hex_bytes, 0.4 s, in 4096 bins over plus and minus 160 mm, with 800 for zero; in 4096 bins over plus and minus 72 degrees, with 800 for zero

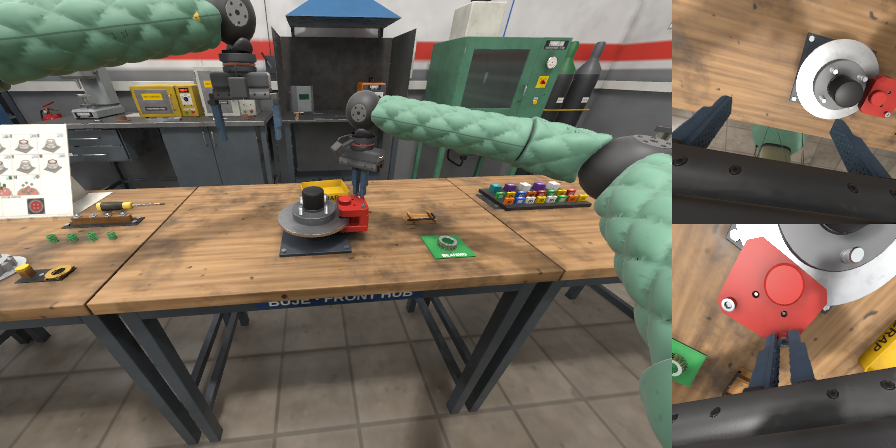R 67 287 643, 0 100 0, -81 0 58, 12. L -193 121 581, 0 100 0, 99 0 10, 110. Base. Head -6 31. Camera 410, 0 53 85, 100 0 0

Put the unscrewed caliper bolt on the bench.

7FE7FB7E47FD7F52EFFFF800800800800800800000800800800800800
